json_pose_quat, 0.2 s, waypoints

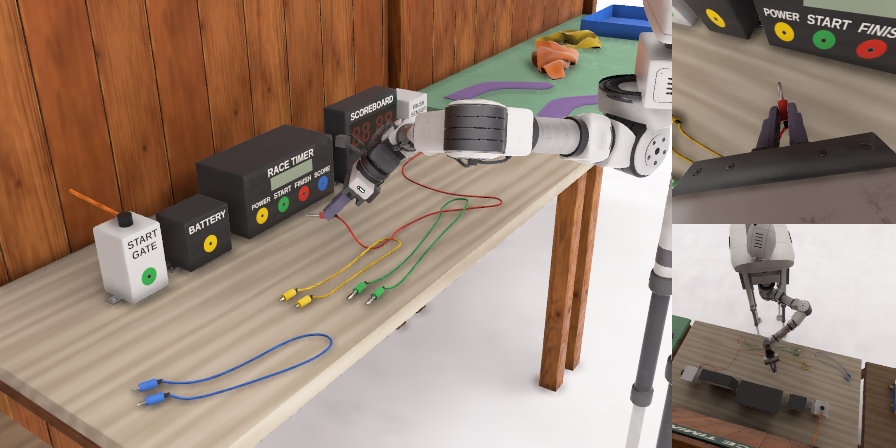R 816 -34 64, 68 10 -73, 15 -99 0, 12. Base. Camera 400 1401 781, 24 -86 -45, -97 -25 -4
{"arm": {"position": [0.816, -0.034, 0.064], "rotation": [0.027, -0.927, -0.070, -0.366], "gripper": 0.012}, "base": [0.000, 0.000, 0.000]}

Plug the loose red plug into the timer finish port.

{"arm": {"position": [0.823, -0.098, 0.065], "rotation": [-0.034, -0.926, 0.075, -0.368], "gripper": 0.000}}
